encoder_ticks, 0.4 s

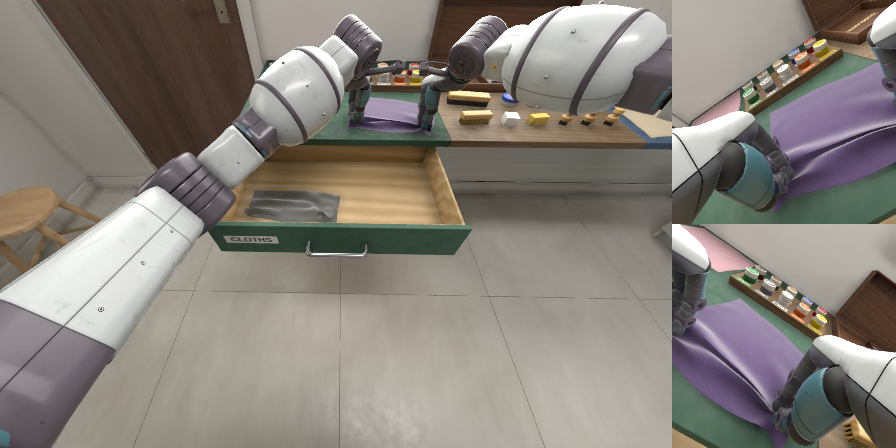R joints 129 42 -100 79 -112 54 -133, 965 -253 823, 0 1 -100, 100 0 0, 0, tips 22 45 153, 29 61 154, 4 58 153. L joints 103 9 -53 69 29 -83 44, 972 -52 821, -1 -1 -100, -100 0 1, 0, tips 21 -64 147, 31 -73 153, 5 -74 153. Torso joints 281. Base. Camera 252 1 1223, 62 1 -79, 2 -100 0
3514,2531,910,2951,769,2661,534,0,22,45,153,29,61,154,4,58,153,3215,2148,1445,2834,2379,1107,2543,0,21,-64,147,31,-73,153,5,-74,153,281,0,0,2048

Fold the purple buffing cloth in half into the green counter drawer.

3530,2539,917,2965,778,2683,529,0,27,82,136,28,36,142,7,48,147,3226,2150,1454,2849,2385,1081,2542,0,25,-83,137,30,-53,144,6,-66,149,281,0,0,2048
